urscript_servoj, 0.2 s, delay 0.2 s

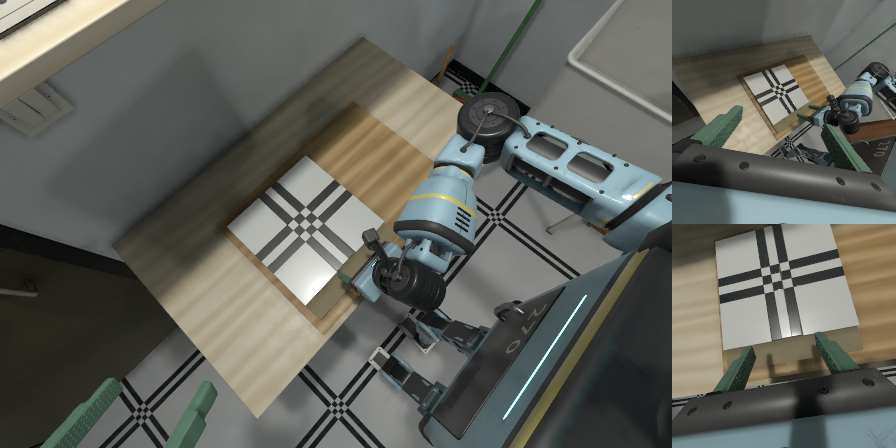R joints 87 12 -100 121 41 -97 -71, 364 6 129, 55 1 -83, 2 -100 0, 83. L joints 13 109 16 113 -37 59 -18, 389 314 456, 38 -64 -67, -70 -67 25, 110. Torso joints 510. Base. Camera 294 136 806, 23 -23 -95, -73 -68 -1
servoj([1.5155, 0.2040, -1.7515, 2.1174, 0.7213, -1.6996, -1.2313]) # right
rq_move(62) # right
servoj([0.2333, 1.9089, 0.2743, 1.9802, -0.6427, 1.0323, -0.3122]) # left
rq_move(0) # left
set_torso([0.510])
set_base([0.000, 0.000, 0.0000])

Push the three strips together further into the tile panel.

servoj([1.6217, 0.1354, -1.8125, 2.2309, 0.6192, -1.8548, -1.0951]) # right
rq_move(45) # right
servoj([0.2319, 1.9095, 0.2740, 1.9801, -0.6428, 1.0316, -0.3125]) # left
set_base([0.000, 0.000, -0.0003])
